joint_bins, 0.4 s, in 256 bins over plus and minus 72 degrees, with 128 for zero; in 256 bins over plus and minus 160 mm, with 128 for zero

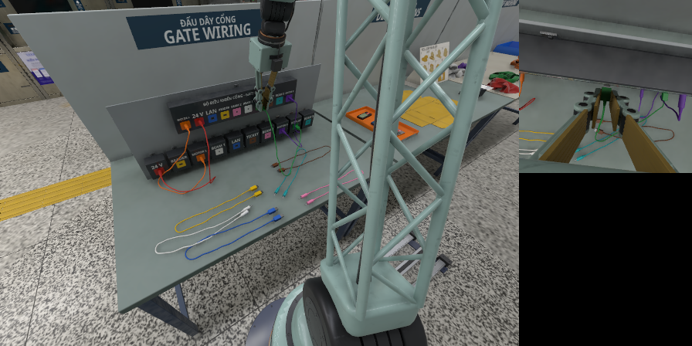R joints 20 21 104 6 44 -24, 743 -228 256, 20 1 -98, 2 -100 0, 19. Torso joints 18. Base. Head -29 44. Camera 51 170 631, 62 -35 -70, -48 -88 0

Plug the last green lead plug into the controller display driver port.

127 129 126 128 127 129 0 128 128 128 128 128 128
